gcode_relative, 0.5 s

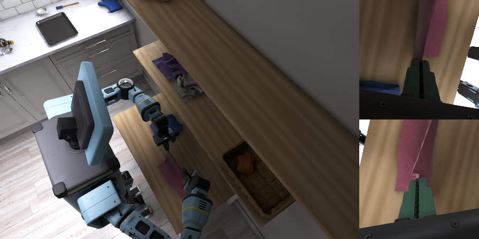R 362 -274 985, -4 45 -89, 90 40 16, 3. L 365 -53 984, -6 -30 -95, -100 1 6, 3. Base. Camera 158 -553 2236, 26 43 -87, 85 -53 -1

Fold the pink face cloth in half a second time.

T1 G91 G1 X37.5 Y2.5 Z-49.6 A-8.9 B-4.9 C5.0 S0.6
T2 G91 G1 X37.8 Y-0.3 Z-49.2 A6.0 B-2.5 C-0.3 S0.0
